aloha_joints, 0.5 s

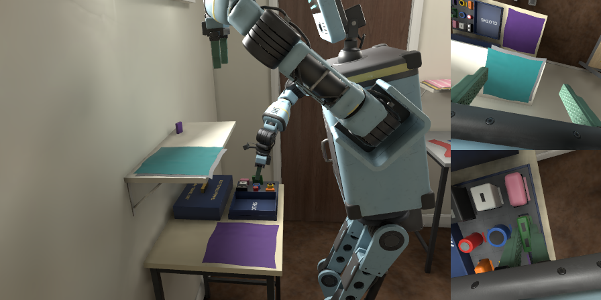R joints 92 65 -124 114 -130 48 69, 371 -354 61, 23 0 -97, -1 -100 0, 14. L joints 144 20 -89 72 -55 115 -120, 417 116 656, 0 0 -100, 0 100 0, 110. Torso joints 500. Base. Camera 230 1091 751, 18 -92 -35, -98 -17 -8
[2.506, 0.350, -1.548, 1.251, -0.964, 2.013, -2.090, 1.00, 1.600, 1.140, -2.161, 1.989, -2.276, 0.830, 1.201, 0.13, 0.500, 0.000, 0.000, 0.000]

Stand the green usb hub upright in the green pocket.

[2.507, 0.350, -1.548, 1.252, -0.964, 2.013, -2.089, 1.00, 1.573, 1.145, -2.152, 1.993, -2.345, 0.814, 1.243, 0.11, 0.500, 0.000, 0.000, 0.000]
